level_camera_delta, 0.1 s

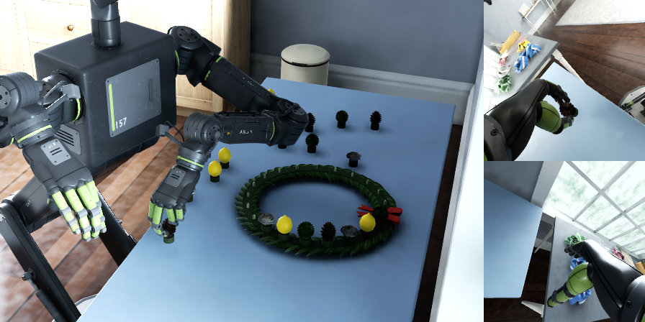R -268 699 1029, 0 100 0, 78 0 -63, 96, tips 15 -12 123, 21 106 124, 4 106 125, -13 107 122, -28 104 102. L -144 924 1322, 1 100 0, 59 -1 81, 26, tips 15 -27 124, 25 -68 125, 6 -67 125, -9 -41 57, -21 -40 52. Base. Camera 1775, 1 50 87, 100 -2 0

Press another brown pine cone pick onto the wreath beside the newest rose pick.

R500500500500500500500 L504478503500500500485t503473491i498515496m499514495r499499499l500500500 B500500500
